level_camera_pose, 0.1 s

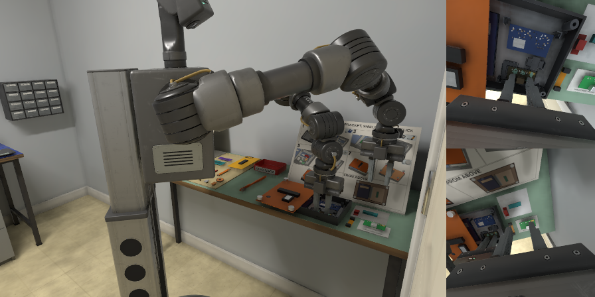R 465 357 769, 0 100 0, 76 0 -65, 34. L 308 473 797, 0 100 0, 77 0 -64, 23. Base. Camera 1299, -1 30 95, 100 4 0
R616589442500600500576500435034 L577618449500600500577500436023 B500500500

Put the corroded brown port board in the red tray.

L577619449500600500577500436023
